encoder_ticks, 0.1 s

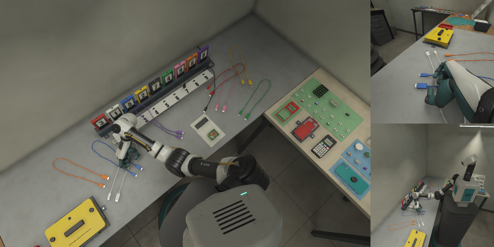R joints 38 -9 60 40 -111 -53, 450 -25 31, -52 9 -85, 16 99 0, 17, tips 17 25 106, 17 70 108, 6 44 74, -10 40 66, -22 39 60. Torso joints 423. Base. Camera 104 18 1143, 22 -31 -93, -81 -59 1
2475,1948,2732,2505,787,1445,17,17,25,106,17,70,108,6,44,74,-10,40,66,-22,39,60,423,0,0,2048

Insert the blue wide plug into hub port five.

2467,1947,2736,2503,786,1438,16,16,25,107,17,69,108,6,44,74,-10,40,65,-22,39,60,423,0,0,2048
